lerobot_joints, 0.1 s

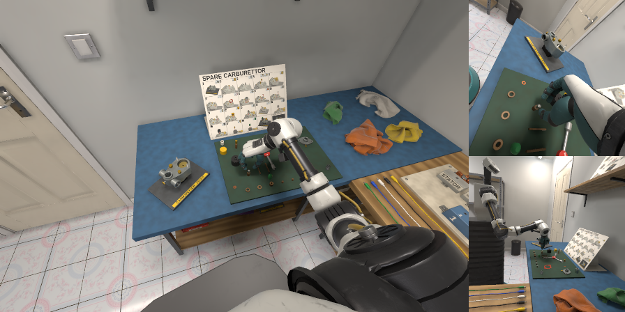R joints 16 31 94 64 -86 -53, 469 -304 72, 2 4 -100, 50 86 5, 20, tips 15 29 124, 24 65 125, 6 65 125, -10 40 66, -22 39 60. Torso joints 395. Base. Head -26 49. Camera 68 -39 694, 58 -28 -76, -43 -90 0
{"j1.pos": 15.9, "j2.pos": 31.0, "j3.pos": 94.4, "j4.pos": 64.5, "j5.pos": -85.7, "j6.pos": -53.2, "grip.pos": 21, "thumb_x.pos": 14.7, "thumb_y.pos": 29.1, "thumb_z.pos": 123.9, "index_x.pos": 23.6, "index_y.pos": 64.6, "index_z.pos": 125.3, "middle_x.pos": 6.5, "middle_y.pos": 64.6, "middle_z.pos": 125.0, "ring_x.pos": -9.8, "ring_y.pos": 40.0, "ring_z.pos": 65.8, "little_x.pos": -21.7, "little_y.pos": 39.1, "little_z.pos": 59.9, "t1.pos": 395.0, "forward.pos": 0.0, "left.pos": 0.0, "turn_left.pos": 0.0, "pan.pos": -25.7, "tilt.pos": 48.8}

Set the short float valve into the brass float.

{"j1.pos": 15.5, "j2.pos": 30.0, "j3.pos": 92.7, "j4.pos": 63.6, "j5.pos": -84.6, "j6.pos": -55.1, "grip.pos": 22, "thumb_x.pos": 14.5, "thumb_y.pos": 29.0, "thumb_z.pos": 123.9, "index_x.pos": 23.6, "index_y.pos": 64.7, "index_z.pos": 125.2, "middle_x.pos": 6.4, "middle_y.pos": 64.6, "middle_z.pos": 125.0, "ring_x.pos": -9.8, "ring_y.pos": 40.1, "ring_z.pos": 65.8, "little_x.pos": -21.5, "little_y.pos": 39.1, "little_z.pos": 59.9, "t1.pos": 394.9, "forward.pos": 0.0, "left.pos": 0.0, "turn_left.pos": 0.0, "pan.pos": -25.6, "tilt.pos": 48.7}
